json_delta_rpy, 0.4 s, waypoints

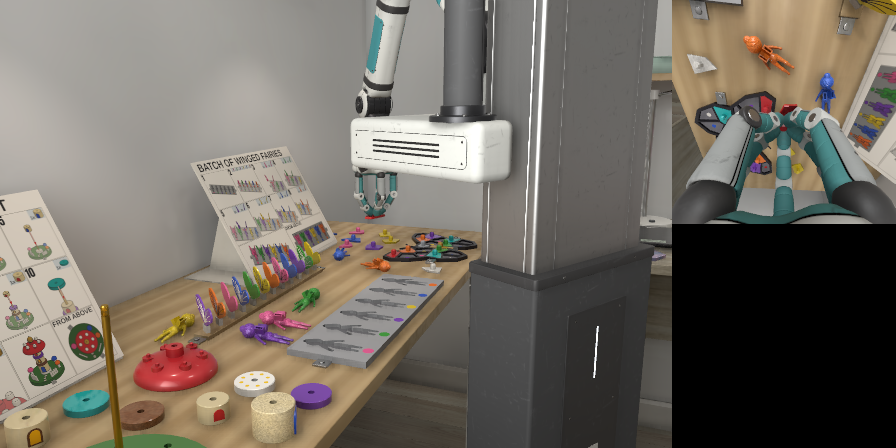R 507 -104 126, 0 1 -100, 95 -32 -1, 7, tips 0 -13 145, 11 -4 145, 6 9 145, -7 9 145, -11 -4 145. Base. Camera -652 801 407, 81 -55 -21, -57 -82 -2

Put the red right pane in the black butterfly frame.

{"arm": {"position": {"x": 60.3, "y": -127.5, "z": -12.4}, "rotation": {"roll": -0.4, "pitch": -0.4, "yaw": 11.1}, "grip": 0.00, "thumb": {"thumb_x": 0.0, "thumb_y": 14.0, "thumb_z": -8.7}, "index": {"index_x": -19.1, "index_y": 5.8, "index_z": -13.1}, "middle": {"middle_x": -10.9, "middle_y": -15.7, "middle_z": -12.7}, "ring": {"ring_x": 11.1, "ring_y": -16.9, "ring_z": -13.0}, "little": {"little_x": 19.1, "little_y": 6.0, "little_z": -13.2}}}
